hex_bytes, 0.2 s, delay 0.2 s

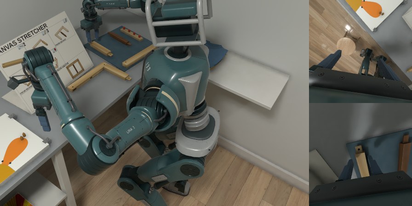R -285 916 1409, 0 100 0, 65 0 76, 44. L -281 701 641, 0 100 0, 6 0 100, 110. Base. Camera 1772, 4 70 71, 100 -6 0

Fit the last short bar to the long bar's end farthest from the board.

7F38018418008008009A0800800800800800800000800800800
